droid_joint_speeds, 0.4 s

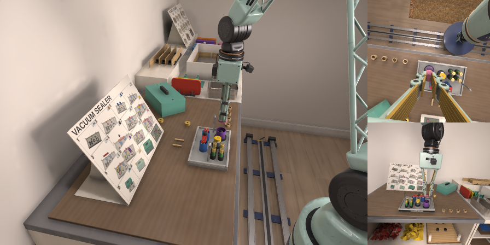R joints 47 18 127 0 35 132, 403 -405 149, 0 -1 -100, -1 100 -1, 16. Torso joints 69. Base. Camera 383 480 674, 17 -82 -55, -98 -22 2

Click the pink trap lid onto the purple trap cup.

[0.00, 0.08, 0.07, -0.01, -0.15, 0.01, 1.00, 0.000, 0.000, 0.000, 0.000]
